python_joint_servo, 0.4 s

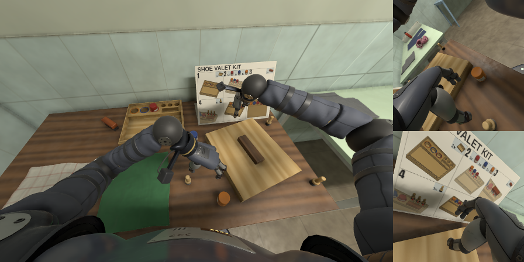R joints 77 38 -79 103 46 -84 73, 598 -150 154, 0 0 -100, 99 -17 0, 55, tips 15 12 124, 24 82 125, 6 82 125, -10 40 66, -22 39 59. L joints 39 22 -51 134 66 -92 -8, 295 -14 137, 0 0 -100, 8 100 0, 73, tips 15 -3 124, 24 -91 125, 6 -91 125, -10 -40 66, -21 -40 59. Torso joints 679. Base. Head 4 52. Camera 125 5 584, 61 4 -79, 7 -100 0
right.servo_j([1.349, 0.665, -1.377, 1.792, 0.796, -1.470, 1.279])
right.gripper.move(0.055)
right.move_thumb(0.015, 0.012, 0.124)
right.move_index(0.024, 0.082, 0.125)
right.move_middle(0.006, 0.082, 0.125)
right.move_ring(-0.010, 0.040, 0.066)
right.move_little(-0.022, 0.039, 0.059)
left.servo_j([0.685, 0.384, -0.888, 2.341, 1.145, -1.610, -0.137])
left.gripper.move(0.073)
left.move_thumb(0.015, -0.003, 0.124)
left.move_index(0.024, -0.091, 0.125)
left.move_middle(0.006, -0.091, 0.125)
left.move_ring(-0.010, -0.040, 0.066)
left.move_little(-0.021, -0.040, 0.059)
torso.move(0.679)
base.move(0.000, 0.000, 0.000)
head.move(0.070, 0.907)

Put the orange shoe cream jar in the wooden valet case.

right.servo_j([1.347, 0.666, -1.378, 1.792, 0.794, -1.468, 1.280])
right.move_middle(0.006, 0.081, 0.125)
left.servo_j([0.691, 0.218, -1.055, 2.244, 1.139, -1.601, -0.298])
left.move_ring(-0.010, -0.040, 0.067)
torso.move(0.680)
